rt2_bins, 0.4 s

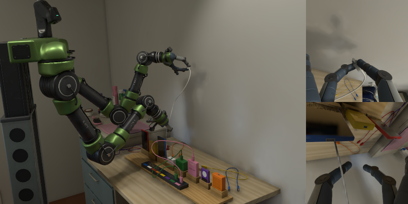R 591 137 191, 32 64 -70, -65 68 33, 67, tips 0 -21 146, 12 104 128, -12 21 147. L 740 158 522, 90 -6 -42, 23 -77 60, 47, tips 0 8 145, 12 -103 128, -12 -8 145. Base. Camera 161 -1550 748, 21 95 -23, 97 -23 -5

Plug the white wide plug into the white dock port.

0 128 128 128 128 128 128 121 128 128 128 128 128 128 128 128 128 118 120 87 160 114 118 191 128 128 128 128 128 128 128 128 128 128 128 128
